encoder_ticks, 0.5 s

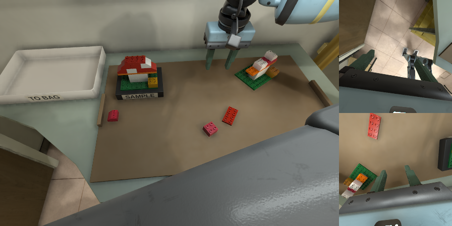R joints 133 55 -103 106 -83 86 67, 504 -295 115, 0 0 -100, 31 95 0, 50. L joints 28 99 8 137 101 -87 47, 332 374 137, 0 0 -100, 0 -100 0, 110. Torso joints 367. Base. Head -20 58. Camera 193 -24 453, 50 -18 -85, -34 -94 0
3566,2676,875,3250,1101,3025,2811,50,2367,3180,2136,3604,3195,1057,2587,110,367,0,0,2048,1820,2709

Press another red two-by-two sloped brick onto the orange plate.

3535,2491,897,3244,1102,2995,2643,50,2367,3180,2136,3604,3195,1057,2587,110,367,0,0,2048,1821,2709
